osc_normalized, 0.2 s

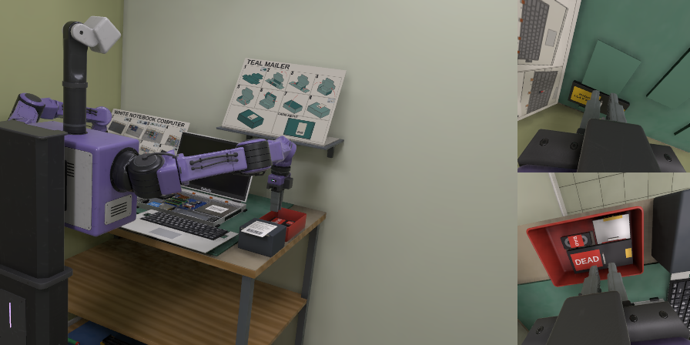R 591 -405 910, 0 1 -100, -100 -1 0, 16. L 614 447 893, 4 16 -99, -97 -24 -8, 16. Base. Camera -1002 -1055 1486, 88 40 -26, 44 -89 10

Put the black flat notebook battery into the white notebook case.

[0.000, 0.000, 0.000, 0.000, 0.000, 0.000, 0.65, -0.027, 0.194, -0.030, 0.078, 0.086, -0.184, 0.67, 0.000, 0.000, 0.000]
